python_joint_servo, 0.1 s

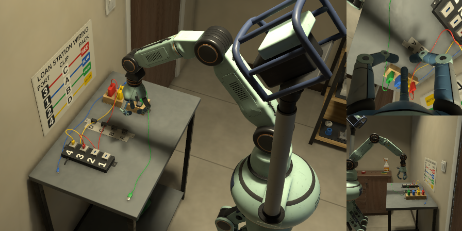R joints 6 31 90 5 53 -15, 533 -44 154, 0 5 -100, 99 11 0, 27, tips 0 -21 132, 18 10 132, -19 11 132. Torso joints 290. Base. Camera -17 1138 1435, 22 -68 -70, -93 -36 5
arm.servo_j([0.106, 0.549, 1.563, 0.085, 0.920, -0.270])
arm.gripper.move(0.027)
arm.move_thumb(0.000, -0.021, 0.132)
arm.move_index(0.018, 0.010, 0.132)
arm.move_middle(-0.019, 0.011, 0.132)
torso.move(0.290)
base.move(0.000, 0.000, 0.000)

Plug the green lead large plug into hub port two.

arm.servo_j([0.036, 0.508, 1.658, 0.105, 0.861, 0.045])
arm.move_thumb(0.000, -0.022, 0.133)
arm.move_index(0.018, 0.010, 0.133)
arm.move_middle(-0.019, 0.012, 0.132)
